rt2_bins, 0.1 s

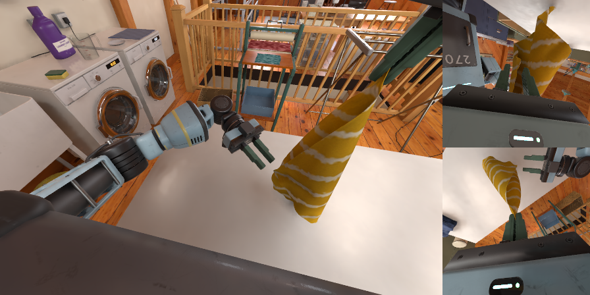R 435 -154 1225, 28 1 -96, 43 89 13, 2. L 446 -50 971, -65 -73 -22, 75 -67 0, 26. Base. Head 12 50. Camera 185 16 1317, 63 13 -77, 21 -98 0

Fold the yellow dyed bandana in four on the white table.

0 128 128 128 128 128 128 255 124 123 126 128 128 128 195 128 128 128 128 128
